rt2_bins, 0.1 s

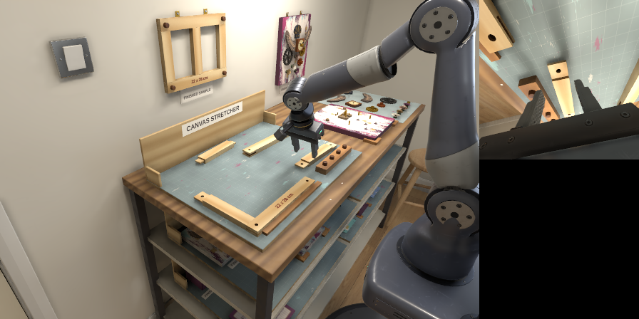R 472 -80 74, 2 -39 -92, 100 4 0, 52. Base. Camera 80 702 535, 56 -66 -50, -76 -65 1

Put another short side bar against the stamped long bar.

0 128 119 125 128 128 124 134 128 128 128
